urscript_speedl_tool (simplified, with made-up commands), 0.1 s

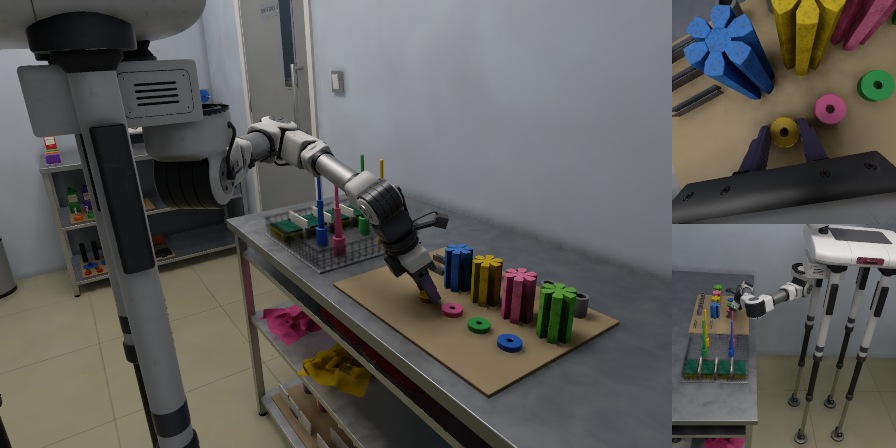R 165 444 822, 43 89 12, 28 0 -96, 38. Base. Camera 471, -2 33 94, 100 5 0

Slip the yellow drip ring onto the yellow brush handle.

speedl(in_tool([0.049, -0.020, -0.101, 0.00, 0.00, 0.00]), a=5)
rq_move(193)
set_base([0.000, 0.000, 0.00])
